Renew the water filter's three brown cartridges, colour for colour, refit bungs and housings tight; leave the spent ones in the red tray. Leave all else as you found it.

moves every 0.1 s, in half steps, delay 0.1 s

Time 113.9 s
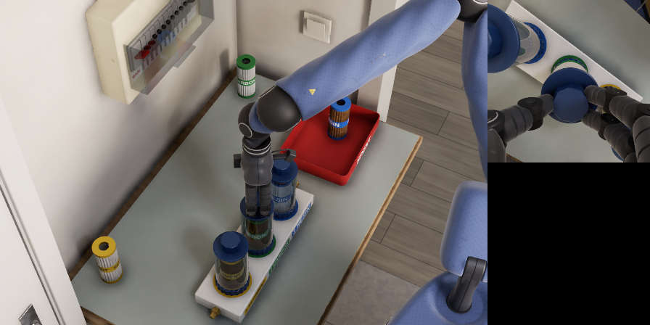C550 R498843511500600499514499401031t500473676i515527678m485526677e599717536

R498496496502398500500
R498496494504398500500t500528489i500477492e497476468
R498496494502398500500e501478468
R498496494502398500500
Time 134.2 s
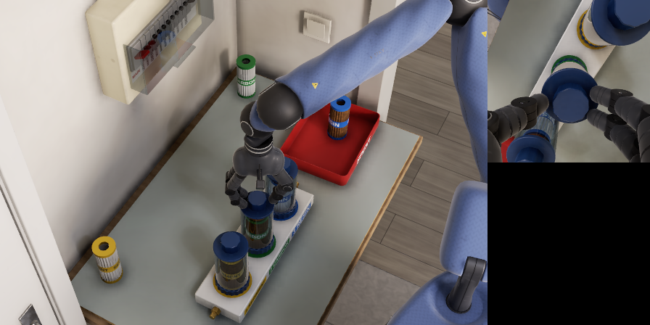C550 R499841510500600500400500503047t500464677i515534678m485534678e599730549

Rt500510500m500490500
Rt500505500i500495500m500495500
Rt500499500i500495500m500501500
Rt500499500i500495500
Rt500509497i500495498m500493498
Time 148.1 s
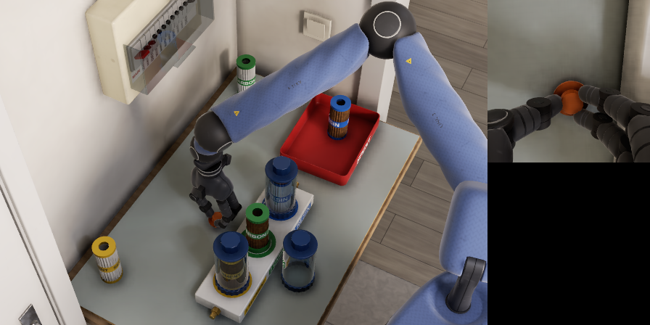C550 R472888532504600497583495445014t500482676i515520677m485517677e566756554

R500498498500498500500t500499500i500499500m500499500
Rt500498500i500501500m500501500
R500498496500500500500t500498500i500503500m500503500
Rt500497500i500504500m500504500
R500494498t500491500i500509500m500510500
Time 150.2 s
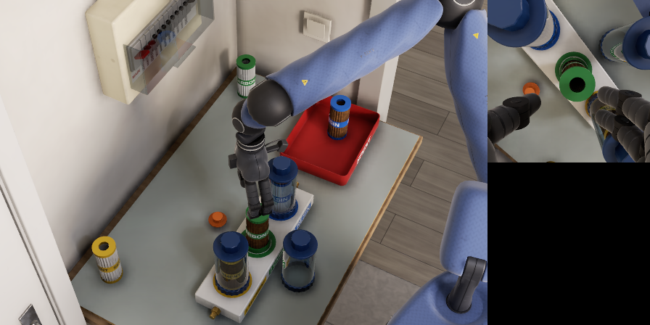C550 R496843511500600498529498404066t500455676i515543678m485544678e595733551

R506522492498518500500
hold
hold
hold
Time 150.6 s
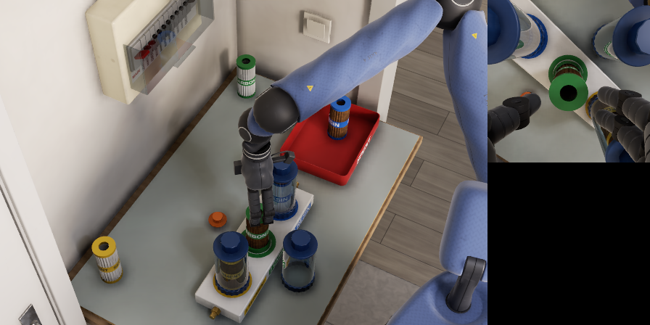C550 R498847510500600498518498402066t500455676i515543678m485544678e596737554

hold
hold
R500522500
R502546502
R502550500
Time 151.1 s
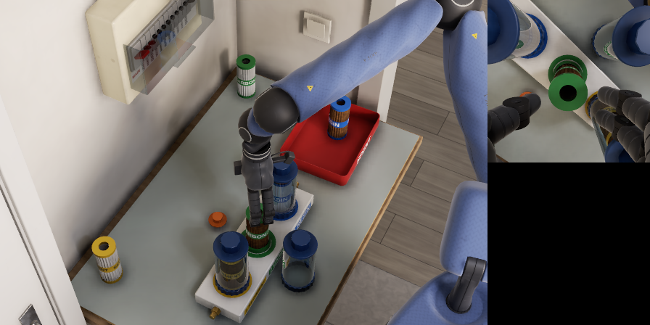C550 R498848510500600498518498402066t500455676i515543678m485544678e596737555

R500534498e490518508
R500516496
hold
hold
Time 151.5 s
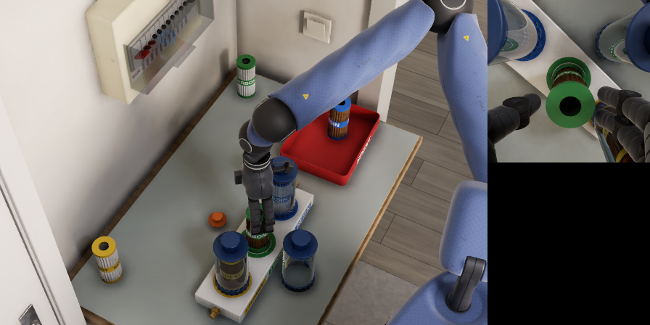C550 R498856510500600498518498402066t500455676i515543678m485544678e593741557

hold
Rt500504500i500496500m500496500
Rt500512500i500488500m500488500
Rm500488500
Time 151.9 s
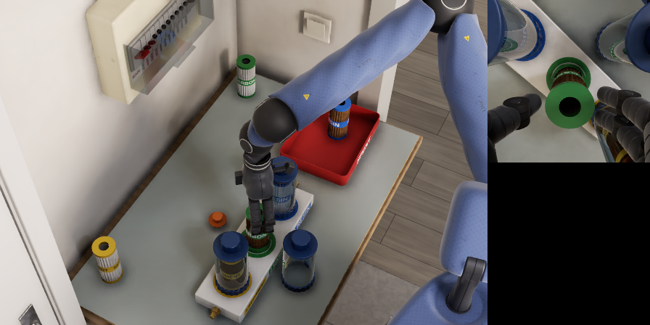C550 R498856510500600498518498402063t500457676i515542678m485542678e594742557

Rt500501500i500499500m500499500
Rt500508498i500494499m500495499
Rt500520494i500485496m500487496
Rt500532489i500475493m500476493
Rm500479494
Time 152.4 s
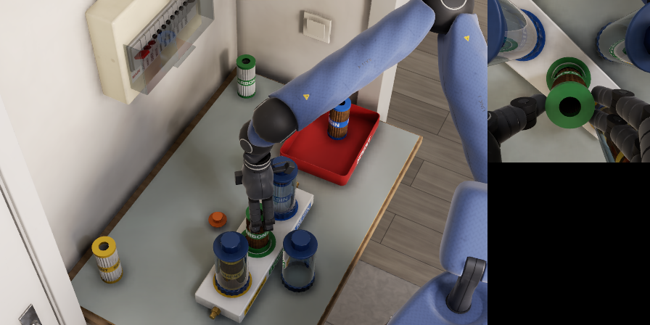C550 R498856511500600498518498402047t500465676i515535678m485533677e594742557

Rt500531488i500474492m500477493
hold
R500494496t500531489
R500484496
R500472496
R500462496
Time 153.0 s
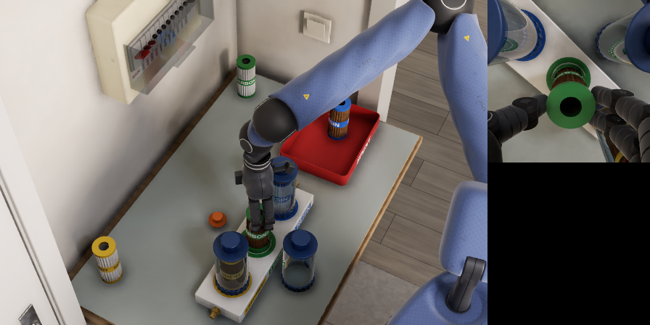C550 R498855510500600498518498402044t500467676i515535678m485533677e594741557

R500454496500502500500
R500428498500506498500e518458476
R500408500500508498500e529428451
R502398502500508500500e537426447
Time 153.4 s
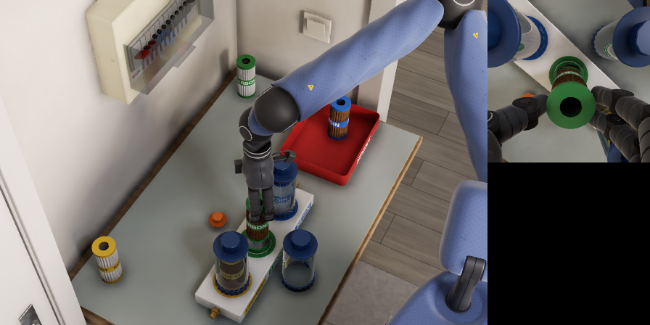C550 R498844511500600498516498401044t500467676i515535678m485533677e597736554

R504400508500508500500e539444457
R506394516500510500500e539454465
R511394526500510498500e537458465
R515396536500510498500e541460467
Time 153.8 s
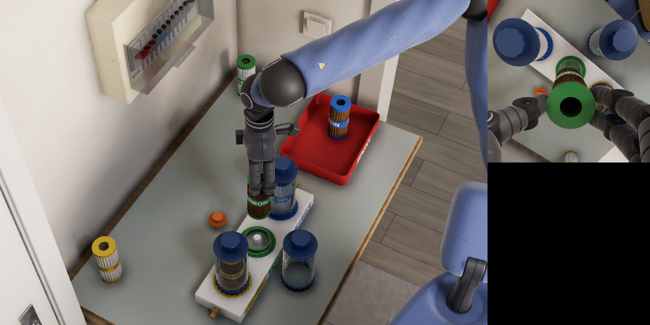C550 R499823513500600498509498400044t500467676i515535678m485533677e605722544

R521406548500510500500e543460465
R529422565502510500500e553448449
R534442581502508498500e553440435
R538466593502508498500e545462457
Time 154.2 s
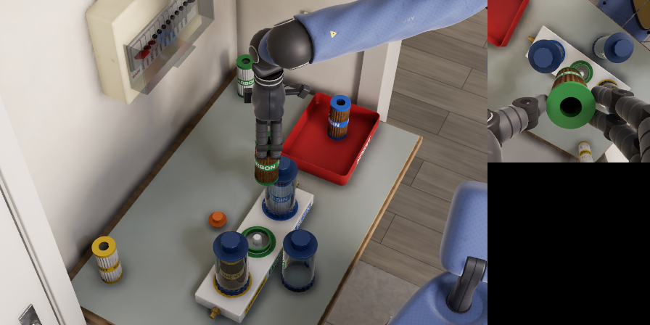C550 R505805526500600497502497400044t500467676i515535678m485533677e615713535

R540490597502508500500e538492495
R540512601502510500500e534514521
R540524599502510500500e529520529
R540534593502510498500e525524534
